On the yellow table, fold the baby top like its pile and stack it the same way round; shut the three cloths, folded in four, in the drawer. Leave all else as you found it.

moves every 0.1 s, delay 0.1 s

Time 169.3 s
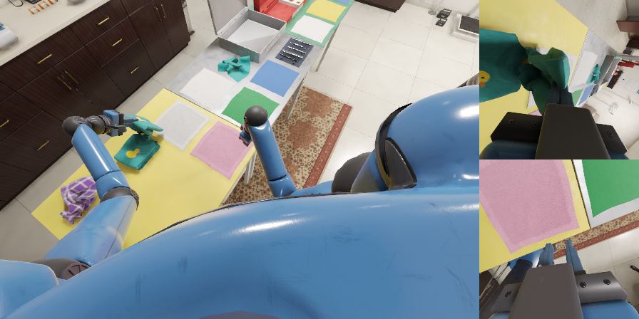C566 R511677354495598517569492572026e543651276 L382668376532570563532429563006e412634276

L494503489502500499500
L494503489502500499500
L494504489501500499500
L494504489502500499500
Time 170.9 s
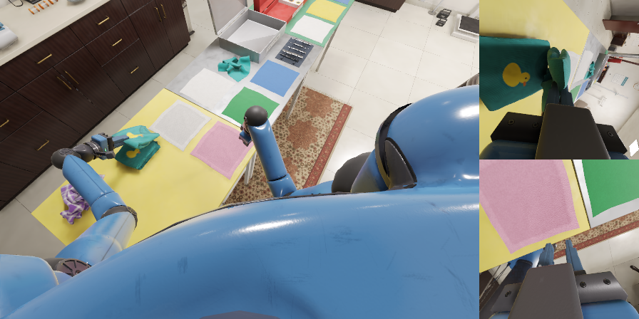C566 R511677354495598517569492572026e543651276 L372676358537559571527420553006e411639263

L498505495
hold
hold
hold
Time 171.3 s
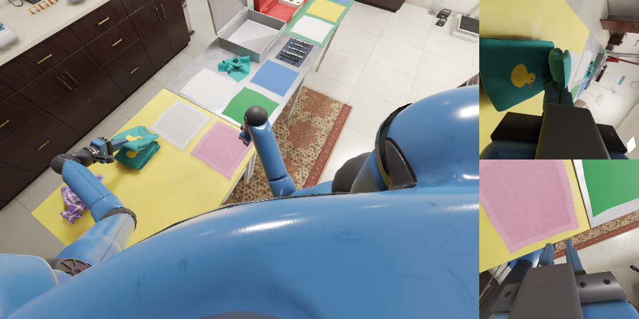C566 R511677354495598517569492572026e544651276 L371677355537558573526418552006e411640262

L500501500
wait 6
L499503498501500500500
L498504496502500499500
L497506494502500499500
L496506492503500499500
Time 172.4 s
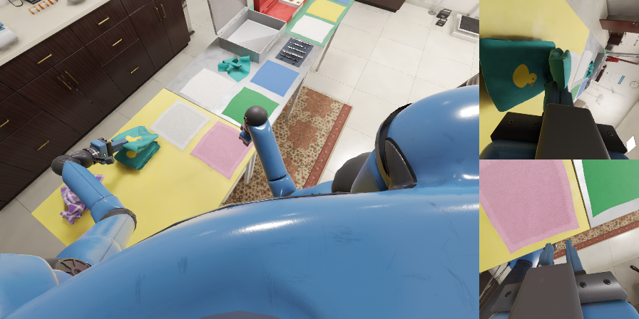C566 R511677354495598517569492572026e543651276 L371678355538557573526418551006e410640261

L496508491503500499500
L496509491503500499500
L496509491503500499500
L495509492503500498500
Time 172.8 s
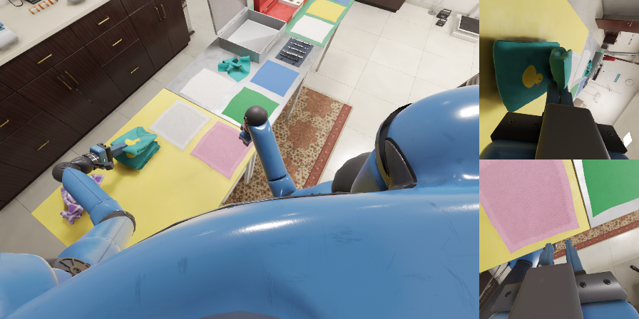C566 R511677354495598517569492572026e543651276 L369681351539553575524415547006e410640259

L495509492503500498500
L496509492503500499500
L497509492503500499500
L497510493503500499500
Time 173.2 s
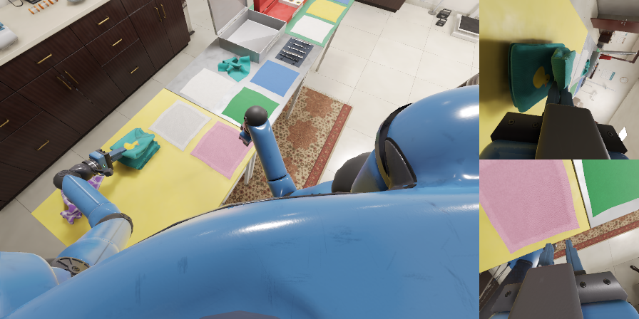C566 R511677354495598517569492572026e544651276 L367685347540549578522413544006e408640258

L496510493503500498500
L496510493503499498500
L497511493503500498500
L497511494503500499500
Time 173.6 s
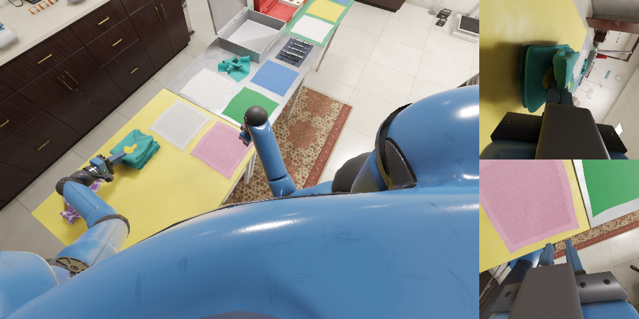C566 R511677354495598517569492572026e543651276 L365688344541544580520410540006e406639257

L497508495502500499500
L498506497502500499500
L499504498
hold
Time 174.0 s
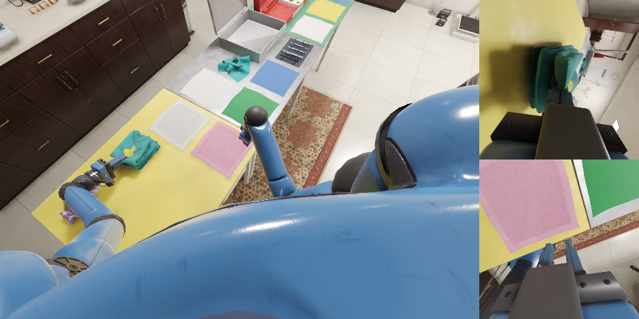C566 R511677354495598517569492572026e544651276 L364692342542541581518409536006e404638257

L500501500
hold
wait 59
L500500501500500500510
L500499501500500500517
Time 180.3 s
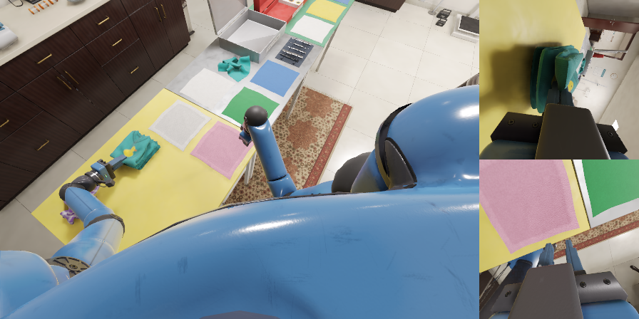C566 R511677354495598517569492572026e543651276 L364692342542540581519409536006e404638257

L501497501
L501496502500500500532
L501495503
L501495501
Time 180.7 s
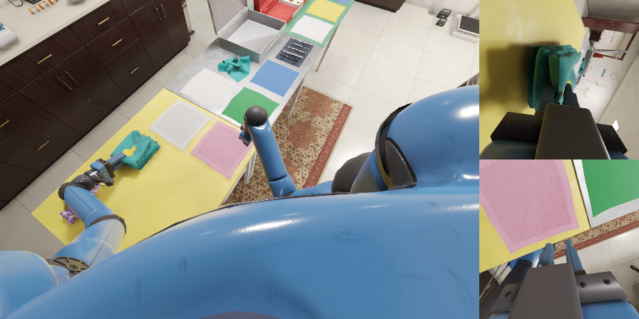C566 R511677354495598517569492572026e543651276 L365690343541541581519409536028e405639257

L497498494
L493500488
L491501483499500500500
L490500482498500501500
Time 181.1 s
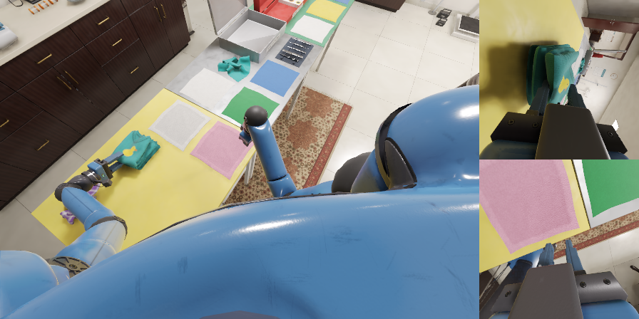C566 R511677354495598517569492572026e543651276 L364689340542541581519409536038e405639256

L491498482497500501500
L492496483495500502500
L493494486495500503500
L494493488495500503500
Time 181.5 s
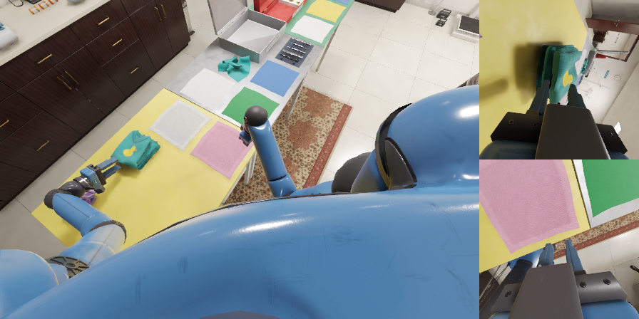C566 R511677354495598517569492572026e544651276 L360687333541546579520411541038e405640253

L497492492493500503500
L499491495491500504500
L499491496491500504500
L499490497491501504500
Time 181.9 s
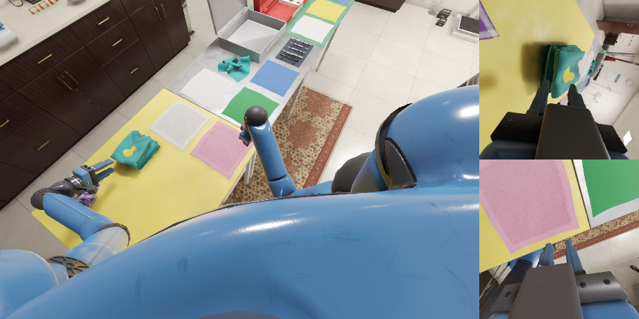C566 R511677354495598517569492572026e544651276 L358683329538556574525417550038e408642251

L499489498492501504500
L500488498492500504500
L500491499494500504500
L500494500496500503500
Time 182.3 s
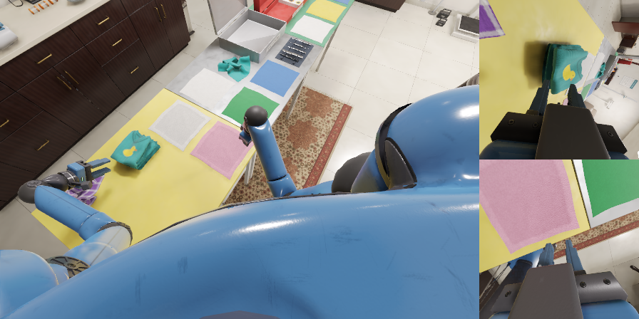C566 R511677354495598517569492572026e543651276 L358678327534567566530426560038e409642252

L500497500497500501500
hold
hold
hold
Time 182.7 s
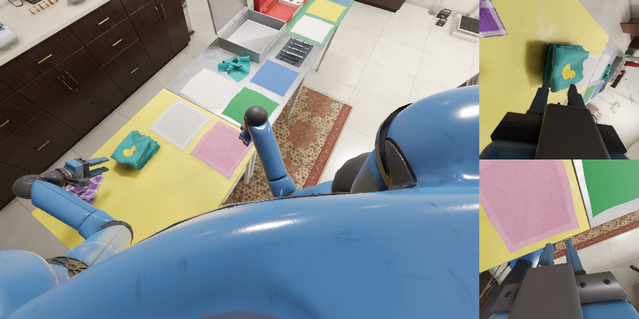C566 R511677354495598517569492572026e543651276 L357676327532571563532430563038e409642253

L501501502500502501500
L502500504500505503500
L503499507500508506500
L503499509499510508503
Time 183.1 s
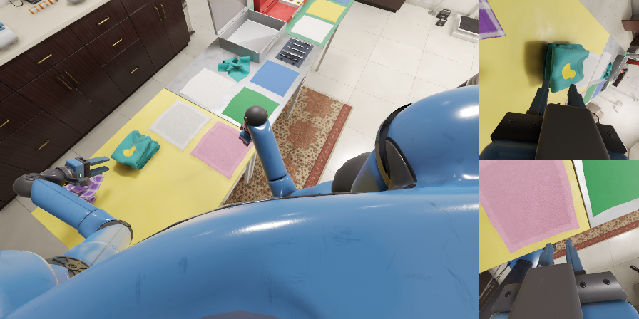C566 R511677354495598517569492572026e543651276 L358676328533572561536430562038e408641254

L503500510499510508500
L504500510499511508500
L504500510499511509500
L504500511499511509500
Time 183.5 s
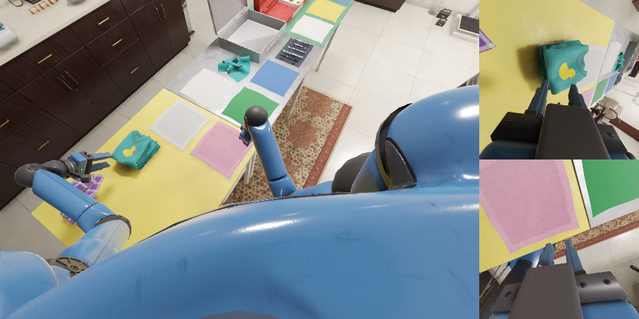C566 R511677354495598517569492572026e543651276 L359675332533576555553436556041e407640257

L505500511499511509500
L505500511498511509503
L504501510498511509500
L504501510499511508500
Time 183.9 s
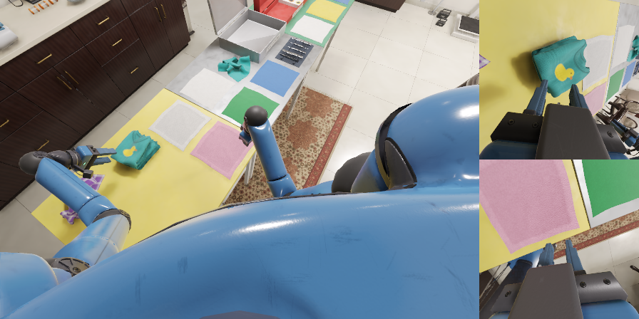C566 R511677354495598517569492572026e543651276 L361675337531582548570446547044e407638261

L504501511499511508500
L504500511499511509500
L505500511499512509500
L505501511499512508503
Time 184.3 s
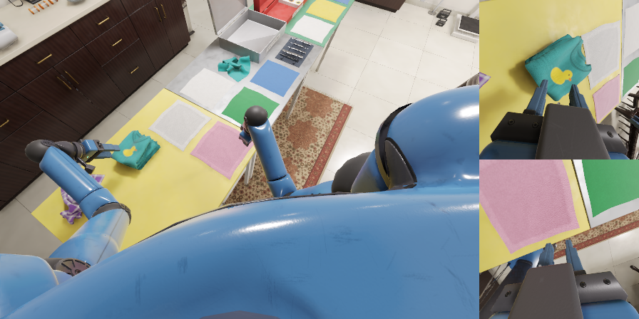C566 R511677354495598517569492572026e544651276 L363675342528586542583457534044e407637266

L505501512499512507500
L505502512499512506500
L506502512499513506500
L505503511499513507500
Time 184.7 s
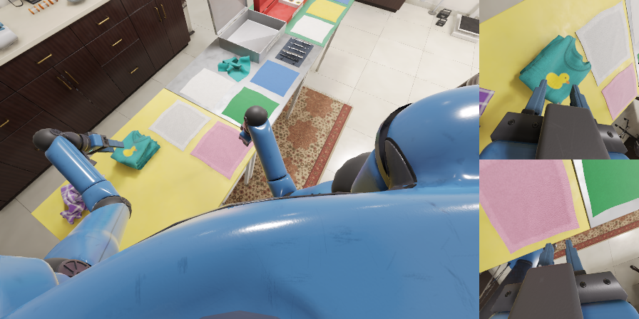C566 R511677354495598517569492572026e543651276 L366675347525590536593467518047e407635270

L505502512499512507500
L506503512498512506500
L506504512498513506500
L506505512499513506500
